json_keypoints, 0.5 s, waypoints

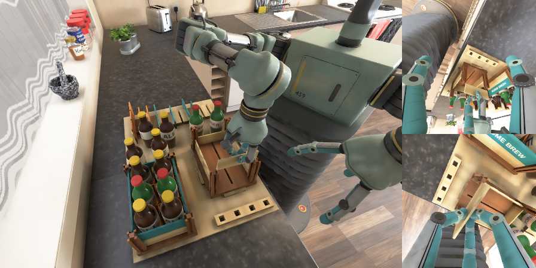R 457 -22 183, 8 -3 -100, -39 -92 0, 1, tips 0 -10 146, 5 5 145, -5 5 145. L 410 166 242, 3 -34 -94, 83 53 -17, 142, tips 0 82 147, 71 -41 147, -71 -40 147. Base. Camera 743 155 607, -45 -53 -72, -75 66 -2
{"right": {"points": [447.3, -17.9, 302.3, 460.8, -12.4, 182.7, 452.7, -31.3, 182.7], "thumb": [0.0, -10.4, 145.8], "index": [5.4, 5.2, 144.7], "middle": [-4.5, 5.2, 145.3]}, "left": {"points": [406.3, 206.0, 354.8, 476.7, 208.8, 228.3, 342.3, 122.3, 255.4], "thumb": [0.0, 82.4, 146.9], "index": [70.7, -40.7, 146.6], "middle": [-70.6, -40.5, 146.9]}, "base": [0.0, 0.0, 0.000]}

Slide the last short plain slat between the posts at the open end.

{"right": {"points": [441.1, -19.0, 287.7, 463.4, 1.4, 168.6, 442.0, -47.3, 168.1], "thumb": [0.0, 17.0, 126.7], "index": [-24.2, -14.2, 115.9], "middle": [25.6, -15.0, 115.1]}, "left": {"points": [406.1, 205.6, 355.0, 476.6, 208.7, 228.5, 342.2, 122.1, 255.4], "thumb": [0.0, 82.3, 146.9], "index": [71.4, -40.8, 146.9], "middle": [-71.0, -40.6, 146.7]}, "base": [0.0, 0.2, 0.000]}
